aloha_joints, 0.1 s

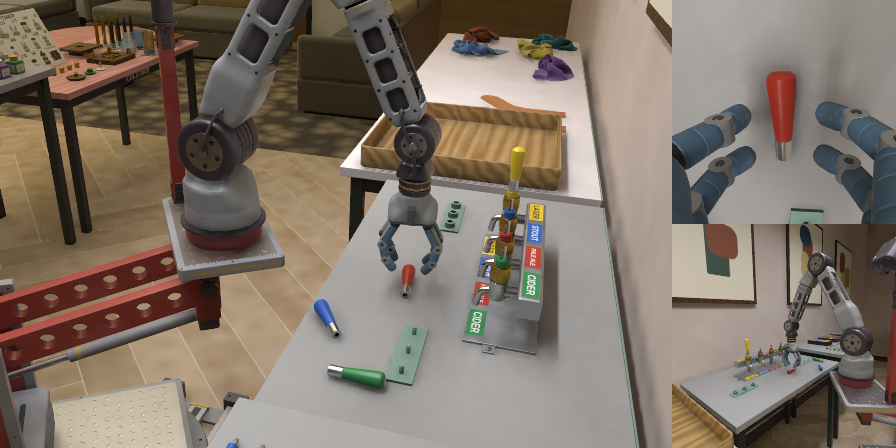R joints 35 22 133 0 25 -7, 634 -228 55, 1 0 -100, 88 -48 1, 46, tips 18 -31 146, 18 31 147, -18 31 146, -18 -31 146. Torso joints 316. Base. Camera 129 -1254 700, 29 85 -45, 95 -31 2
[0.617, 0.391, 2.314, 0.008, 0.429, -0.123, 0.37, 0.018, -0.031, 0.146, 0.018, 0.031, 0.147, -0.018, 0.031, 0.146, -0.018, -0.031, 0.146, 0.316, 0.000, 0.000, 0.000]

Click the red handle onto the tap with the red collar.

[0.616, 0.401, 2.316, 0.006, 0.416, -0.123, 0.37, 0.018, -0.031, 0.146, 0.018, 0.030, 0.147, -0.018, 0.031, 0.147, -0.018, -0.031, 0.146, 0.316, 0.000, 0.000, 0.000]
